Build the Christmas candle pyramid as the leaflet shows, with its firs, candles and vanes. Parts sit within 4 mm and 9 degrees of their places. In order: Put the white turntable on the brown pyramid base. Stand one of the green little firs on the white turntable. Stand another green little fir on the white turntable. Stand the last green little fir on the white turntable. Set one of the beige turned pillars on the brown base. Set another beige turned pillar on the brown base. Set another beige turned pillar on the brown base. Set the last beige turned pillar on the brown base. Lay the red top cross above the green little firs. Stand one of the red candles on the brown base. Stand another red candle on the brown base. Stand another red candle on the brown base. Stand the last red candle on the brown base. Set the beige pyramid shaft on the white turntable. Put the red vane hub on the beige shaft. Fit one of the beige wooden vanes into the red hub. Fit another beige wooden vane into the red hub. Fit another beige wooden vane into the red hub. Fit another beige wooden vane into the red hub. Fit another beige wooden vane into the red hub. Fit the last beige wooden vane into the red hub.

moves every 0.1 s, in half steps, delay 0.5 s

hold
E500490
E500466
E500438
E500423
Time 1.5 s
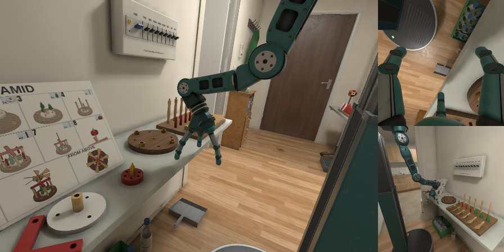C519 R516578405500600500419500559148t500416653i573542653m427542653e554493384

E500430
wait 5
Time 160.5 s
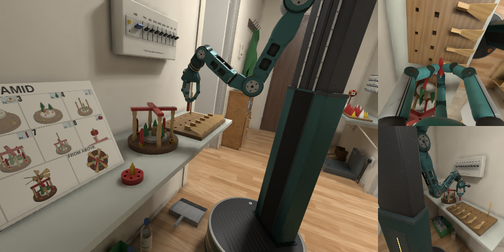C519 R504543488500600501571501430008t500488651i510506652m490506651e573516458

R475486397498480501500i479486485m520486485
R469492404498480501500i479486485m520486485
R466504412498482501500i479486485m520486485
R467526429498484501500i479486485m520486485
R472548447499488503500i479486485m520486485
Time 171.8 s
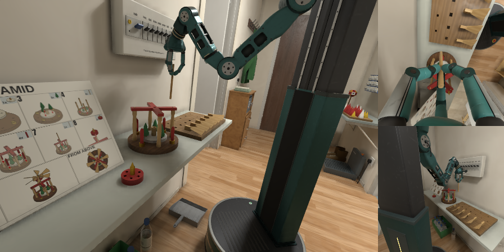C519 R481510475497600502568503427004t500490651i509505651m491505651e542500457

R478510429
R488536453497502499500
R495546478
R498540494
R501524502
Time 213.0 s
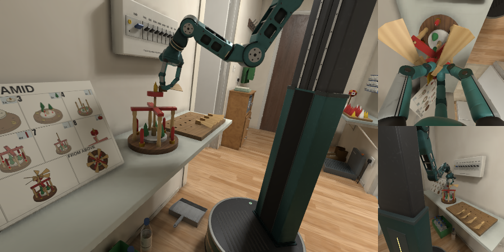C519 R477524444484597481563495423006t500480652i506504652m495503653e560486447

R493500505501470502500
hold
R502498499500502500500
R506500498500514500500
R505500496500514500500
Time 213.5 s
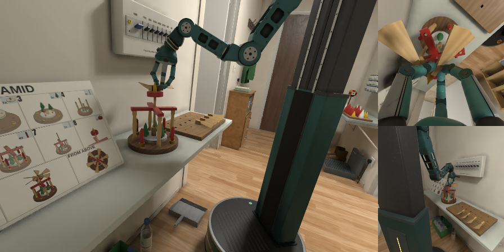C519 R474524448493598479592499462006t500480652i506504652m495503653e558485451

R504500498500508500500
hold
hold
hold
Rt500506497i493496496m508495495
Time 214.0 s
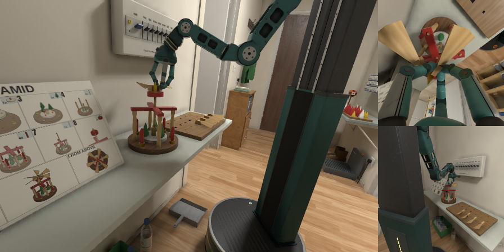C519 R474524448493598479594499465006t500480652i506504652m495503653e558485452

Rt500499500i499500500m501500500
Ri501500500m499500500
Rt500499500i501501500m499501500
Rt500499499i502501499m498501499
Rt500498499i502501499m498501499
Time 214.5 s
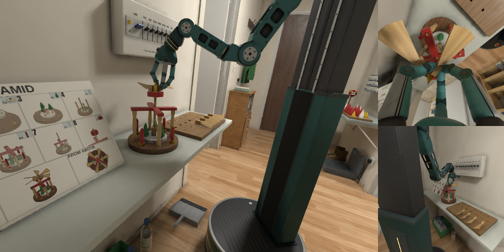C519 R474524448493598479593499464006t500479652i507504652m495503653e558485452

R499498503t500492500i511506500m489506500
R500498504t500490500i513508500m485509500
R501492506t500494500
R502486510t500500499
R503476512t500504500i503502501m497502500
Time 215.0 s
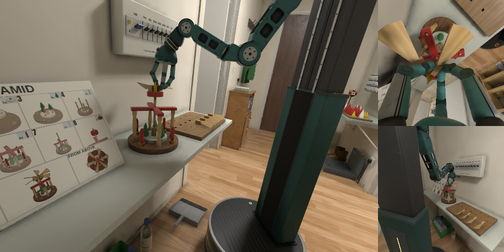C519 R474524448493598479593499464012t500476652i509505652m493504653e558485452

R506470513500502500500t500505501
R517474519502512499500t500504501
R532482528504524498500t500503500
R547492538506536498500
R557502545505544496500
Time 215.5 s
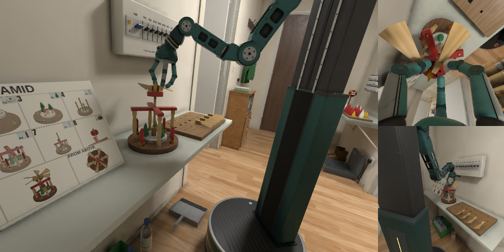C519 R474522449493598479593499463038t500469652i522512652m478513653e558485452

R562518554505552496500
R561532561503558497500
R561546565503560497500
R557554567503562497500
R557558565504562498500
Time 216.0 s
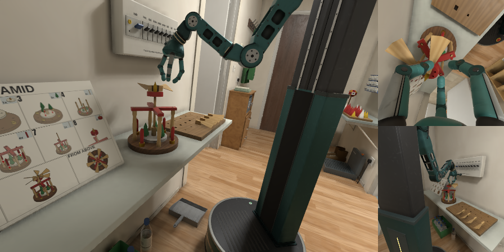C519 R482517456490598484584500446036t500474653i523513653m478513653e561487453

R555560566503562501500
R555560566503562501500
R555562567501562502500
R555564567502562504500
R555566566502560506500
